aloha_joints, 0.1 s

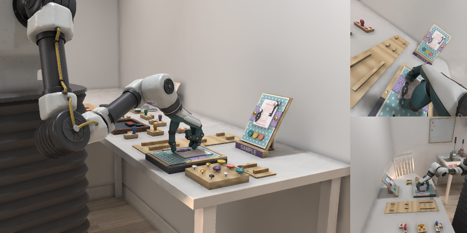R joints -16 26 129 13 -71 31, 373 -298 42, 4 12 -99, 98 -21 2, 52, tips 15 13 124, 24 80 125, 6 80 125, -10 41 64, -21 39 58. Torso joints 354. Base. Camera -471 -1156 379, 67 71 -20, 73 -68 1
[-0.271, 0.456, 2.252, 0.233, -1.245, 0.549, 0.54, 0.015, 0.013, 0.124, 0.024, 0.080, 0.125, 0.006, 0.080, 0.125, -0.010, 0.041, 0.064, -0.021, 0.039, 0.058, 0.354, 0.000, 0.000, 0.000]

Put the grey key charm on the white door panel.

[-0.274, 0.453, 2.287, 0.203, -1.263, 0.548, 0.54, 0.015, 0.013, 0.124, 0.024, 0.081, 0.125, 0.006, 0.081, 0.125, -0.010, 0.041, 0.065, -0.021, 0.039, 0.059, 0.354, 0.000, 0.000, 0.000]
